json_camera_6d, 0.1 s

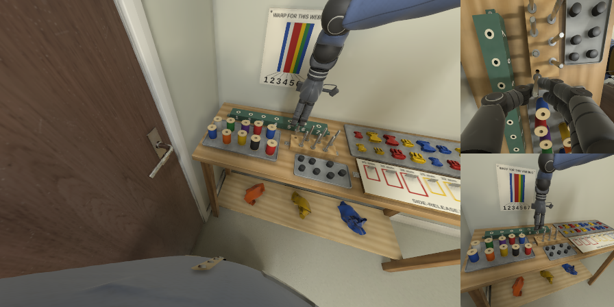R 290 -141 674, -1 66 75, -43 68 -60, 5, tips 0 -12 176, 15 9 175, -15 22 178. Base. Camera 540, 0 -65 -76
{"arm": {"position": [0.290, -0.141, 0.674], "rotation": [0.903, 0.328, -0.279, -0.430, 0.677, -0.597], "gripper": 0.005, "thumb": [0.000, -0.012, 0.176], "index": [0.015, 0.009, 0.175], "middle": [-0.015, 0.022, 0.178]}, "base": [0.000, 0.000, 0.000]}

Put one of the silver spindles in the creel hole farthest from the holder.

{"arm": {"position": [0.260, -0.166, 0.681], "rotation": [0.909, 0.314, -0.275, -0.417, 0.684, -0.598], "gripper": 0.000, "thumb": [0.000, 0.006, 0.168], "index": [0.015, -0.017, 0.161], "middle": [-0.015, 0.022, 0.179]}, "base": [0.000, 0.000, 0.000]}
